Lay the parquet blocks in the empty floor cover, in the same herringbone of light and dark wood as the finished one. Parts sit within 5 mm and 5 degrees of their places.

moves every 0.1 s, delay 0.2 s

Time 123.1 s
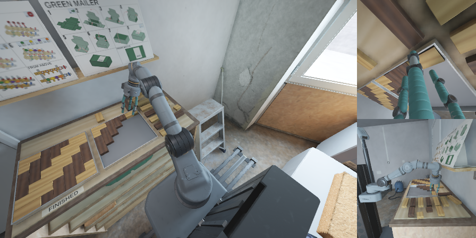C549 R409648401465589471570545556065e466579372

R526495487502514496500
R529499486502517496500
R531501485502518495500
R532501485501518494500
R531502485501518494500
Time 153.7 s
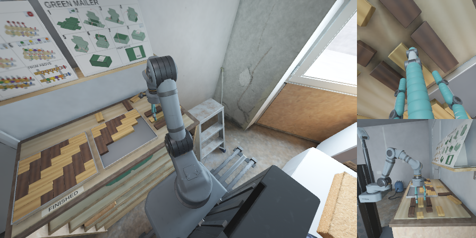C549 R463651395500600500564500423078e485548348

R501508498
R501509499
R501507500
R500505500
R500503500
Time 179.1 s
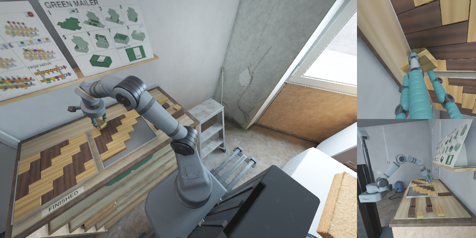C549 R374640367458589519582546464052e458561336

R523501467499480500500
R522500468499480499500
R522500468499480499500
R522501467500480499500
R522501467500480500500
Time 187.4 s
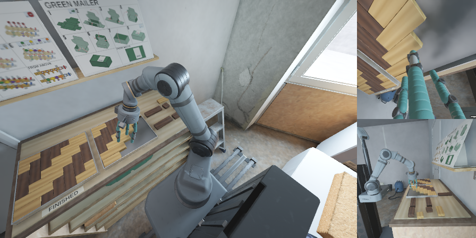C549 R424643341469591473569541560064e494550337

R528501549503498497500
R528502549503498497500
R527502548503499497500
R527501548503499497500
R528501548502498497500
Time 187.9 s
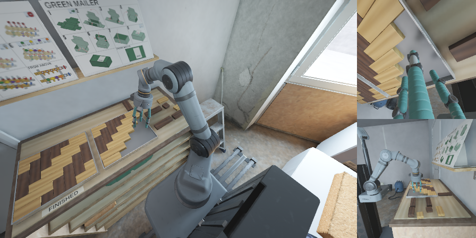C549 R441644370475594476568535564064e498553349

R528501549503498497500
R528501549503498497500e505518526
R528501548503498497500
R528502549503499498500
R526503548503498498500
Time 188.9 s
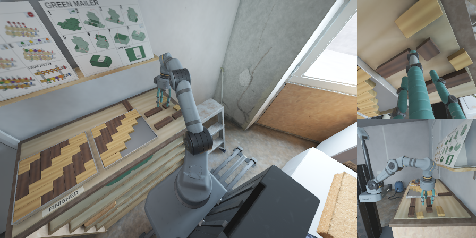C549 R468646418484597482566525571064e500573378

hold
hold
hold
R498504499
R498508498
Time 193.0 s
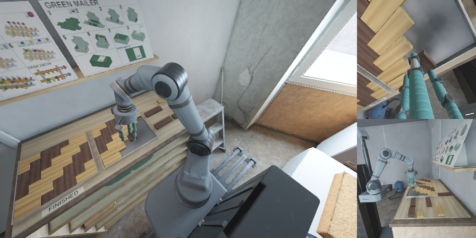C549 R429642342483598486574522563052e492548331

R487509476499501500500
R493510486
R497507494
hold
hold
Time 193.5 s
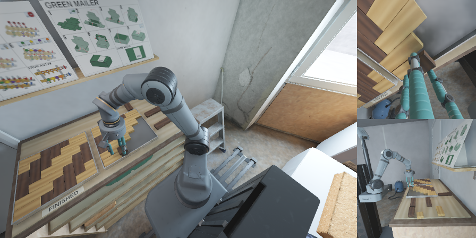C549 R420645323483598486576522561052e485548326

hold
hold
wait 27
R502502503496500496500
R503504504492499493500
R501507504492499494500
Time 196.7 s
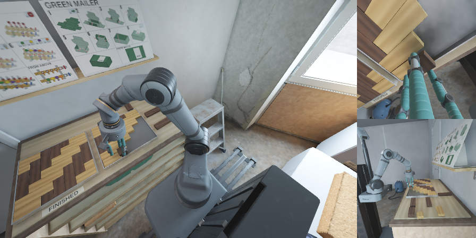C549 R419646323483597486576523561052e485549325

R500508502495500496500
R500505501
R499502502
R499502501501500501500
R500503500502500502500
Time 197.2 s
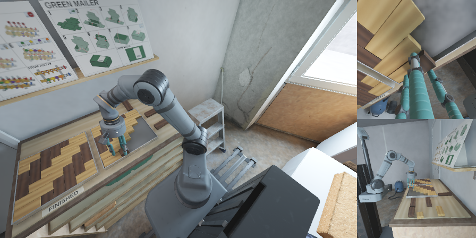C549 R420649324491597476578522559052e478552330

R500503498505500503500
R500502498506500505500
R499503496506500505500
R499504496504500503510
R499503498502500502509
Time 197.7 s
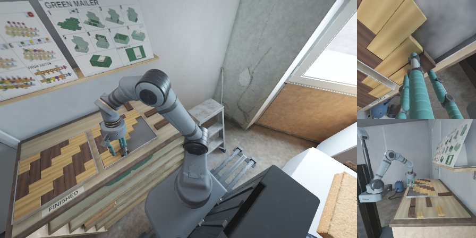C549 R420650324488597480577522560052e481551328

hold
hold
R500501500500500499500
hold
hold
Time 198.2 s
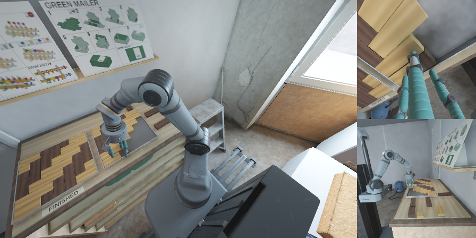C549 R419651323483597486576522561061e483550326

hold
R501496501500500500503
R502490502
R508486508
R515486515
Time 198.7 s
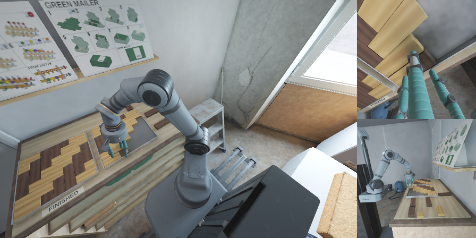C549 R420651323483598486576522561061e483550326

R524490524500499500500
R530494531
R535497535
R538499538
R539501539
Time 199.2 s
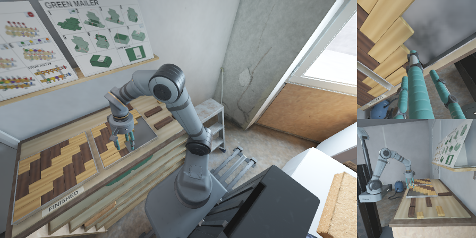C549 R429645333483598486576522562064e492547329

R539501539
R539500538500499499500e522504511
R539500539
R539500539
R538501539501500500500
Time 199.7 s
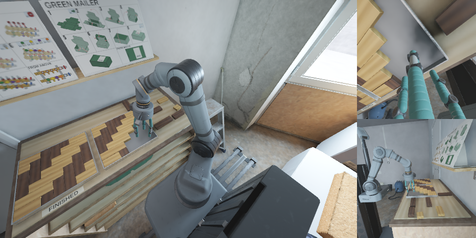C549 R449644353483597485575523562064e505546334

R538501539
R539500539
R539500539500499499500
R538501539
R539501539
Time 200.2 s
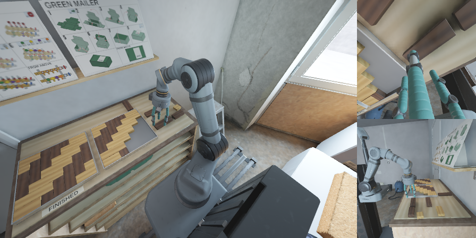C549 R469644375482597485575523562064e514548342

R538502537
R534504533501500500500
R528508528
R519510520
R511511512
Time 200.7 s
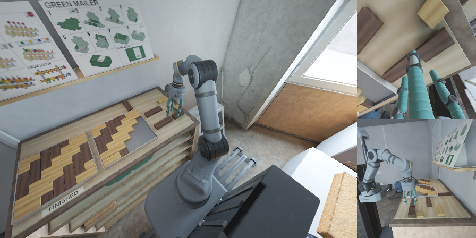C549 R489645395482597485574523563064e521553354

R505507505
hold
R500500500
hold
R499501500
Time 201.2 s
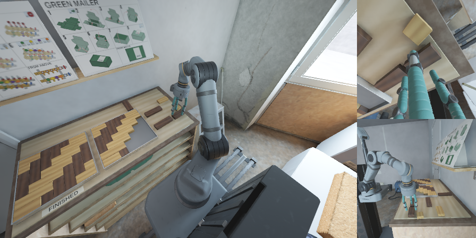C549 R495649401482597485574523563064e523557359

R498504498
R497507497500500499500
R498509498
R499510499
R500507500
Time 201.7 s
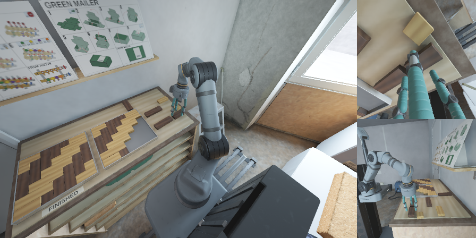C549 R494651400483598485574522563064e523557359

R500503500
R500501500
hold
hold
R500500500500500500486
hold
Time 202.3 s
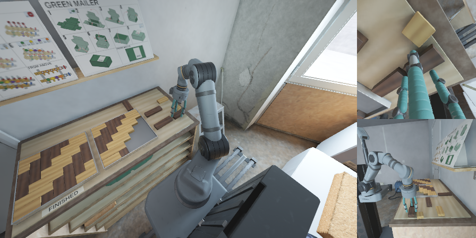C549 R494654400483598485574522563064e522558359

hold
hold
hold
hold
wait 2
R500497500500500500489
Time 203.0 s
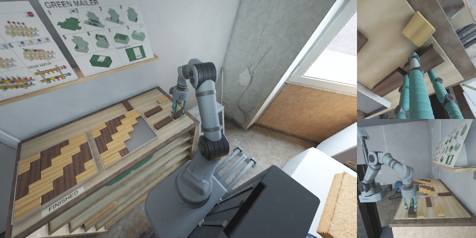C549 R494654400483598485574522563053e522558359

R500492500
R499485499
R499477498500501500500
R493475494499505500500
R484478487499510500500
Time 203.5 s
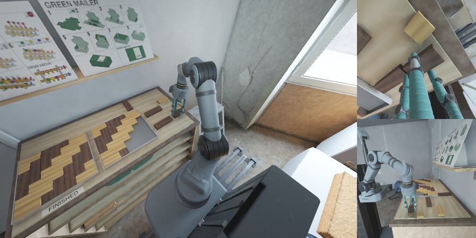C549 R494649400483598486574522563052e522556358

R476486481500514500500e497490479
R473493478500516500500
R472498476500518501500
R471500477500518501500
R471500477499518501500
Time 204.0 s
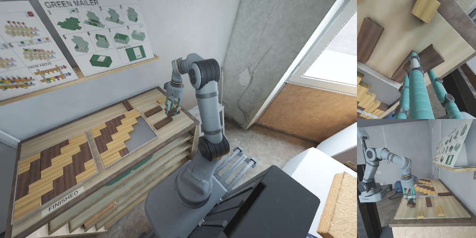C549 R484641391481598490587522545052e521551349

R472499476499518501500
R472499477500518501500
R472499476500518501500
R472500476499518500500
R472500477499518500500
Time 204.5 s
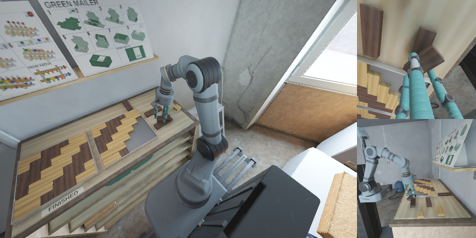C549 R469641379478597497597522513052e518546338

R472500477500518500500
R473500477500518501500
R473499476500518501500
R473499476499518501500
R473500476499519500500
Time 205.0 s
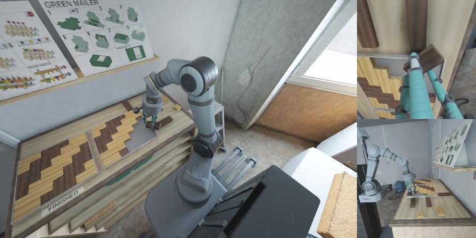C549 R454641366478597505596522481052e513543331

R473500477499519500500
R473500476500518500500
R473500476500518501500
R474500476500519501500e480506495
R474500476499519500500e478507495
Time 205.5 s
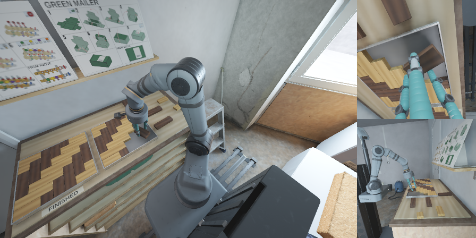C549 R440641353481597512584522451052e504542327

R476502477499517501500e476505494
R477506480499515501500
R483510485500512500500
R490511490500508500500
R495509494500504501500
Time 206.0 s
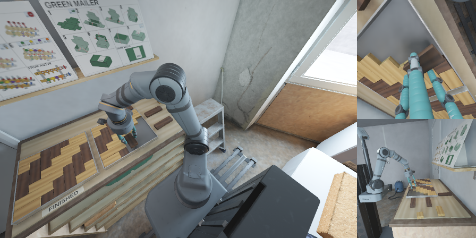C549 R429643342485597516566522429052e492545324

hold
hold
R500499500
hold
hold
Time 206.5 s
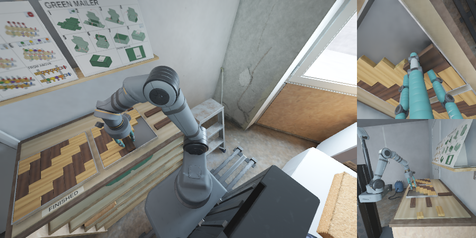C549 R426646339486597518561523424052e488546322

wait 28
R501502503498500498500
R502503505495500496500
R501506504495499496500
R500507501497499498500
R500505500499500499500
R500502501
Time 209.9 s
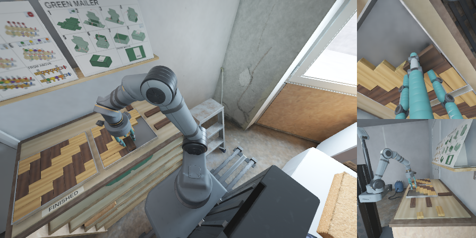C549 R426647341490599513562516423052e485547324

R499502502501500500500
R499503501501500501500
R499503500502500502500
R499503499503500503500
R499504498503500503500
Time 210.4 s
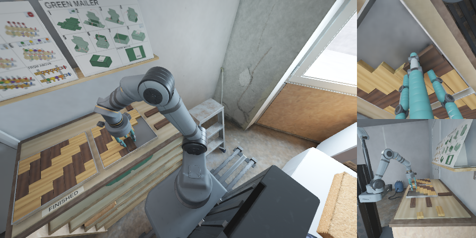C549 R426649341491599512562516423052e484548325

R498504497502500502510
R499503498501500501509
hold
hold
R500501500
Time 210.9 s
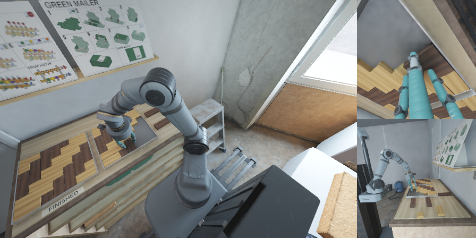C549 R425651340486598517561522424059e485548323

hold
hold
R501495501500500499516
R503490502
R509486508
R517486515499500499500
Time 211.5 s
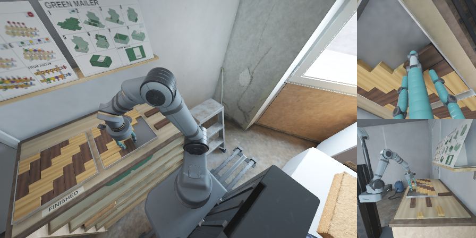C549 R426651340487598516561521424062e485547323

R527491523497499498500
R534496529496499497500
R540499534496500496500
R543500535496500496500
R544501536496499496500
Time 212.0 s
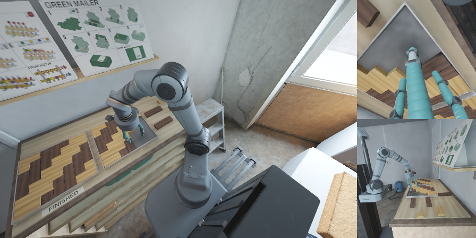C549 R436645349489599513562517424077e495545327

R544502536496499496500
R544502537496499496500
R543503536497500496500
R538506532497500497500
R531509526497499497500
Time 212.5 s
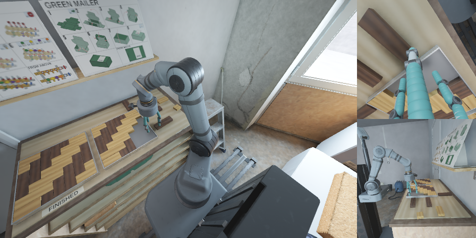C549 R459646368496600504564506424077e505545334

R522512518
R512512511500500498500
R505508504
R501503501
hold
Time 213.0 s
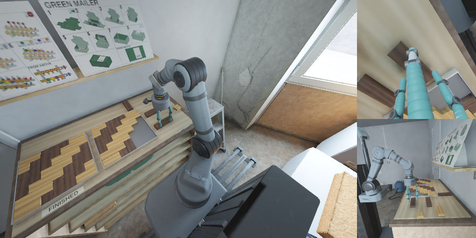C549 R473650381500600499565500424077e507548342

hold
R500503499
R501507498499500500500
R501509498
R500508499
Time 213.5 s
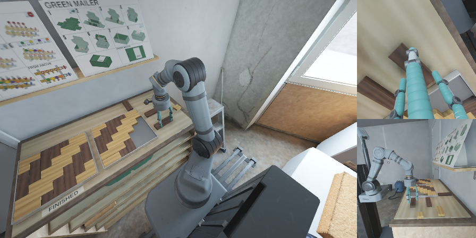C549 R474652381500600500565500424077e507548343

R500505500
R500503500
hold
hold
R500500500500500500477
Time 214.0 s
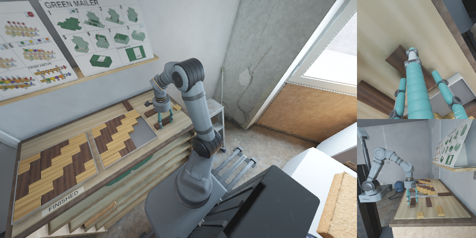C549 R474655380500600499565499424077e506549344

hold
hold
hold
hold
hold
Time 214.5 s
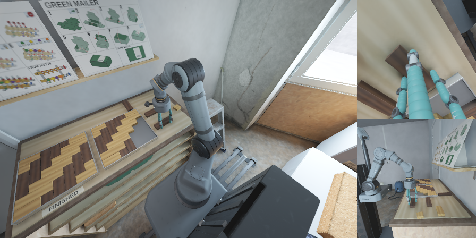C549 R474655380500600499565499424064e506549344

R500499500
R500494500
R500488500
R499480499500499499500
R498474498500497499500
